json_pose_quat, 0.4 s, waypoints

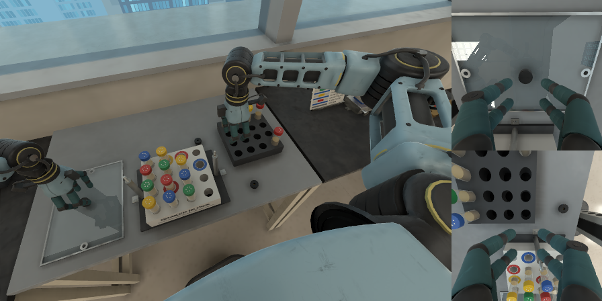R 454 -235 173, 0 0 -100, -99 13 0, 33, tips 19 -24 131, 19 25 131, -19 25 131, -19 -24 131. L 523 270 68, 0 0 -100, 99 -15 0, 43, tips 19 29 131, 19 -30 131, -19 -30 131, -19 30 131. Base. Camera 120 -33 609, 53 -27 -81, -45 -89 0
{"right": {"position": [0.454, -0.235, 0.173], "rotation": [0.003, -0.661, 0.750, 0.000], "gripper": 0.033, "thumb": [0.019, -0.024, 0.131], "index": [0.019, 0.025, 0.131], "middle": [-0.019, 0.025, 0.131], "ring": [-0.019, -0.024, 0.131]}, "left": {"position": [0.523, 0.270, 0.068], "rotation": [0.001, 0.757, 0.654, -0.001], "gripper": 0.043, "thumb": [0.019, 0.029, 0.131], "index": [0.019, -0.030, 0.131], "middle": [-0.019, -0.030, 0.131], "ring": [-0.019, 0.030, 0.131]}, "base": [0.000, 0.000, 0.000]}

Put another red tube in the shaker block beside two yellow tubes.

{"right": {"position": [0.440, -0.348, 0.157], "rotation": [0.000, -0.661, 0.751, -0.001], "gripper": 0.034}, "left": {"thumb": [0.019, 0.030, 0.131], "ring": [-0.019, 0.029, 0.132]}}
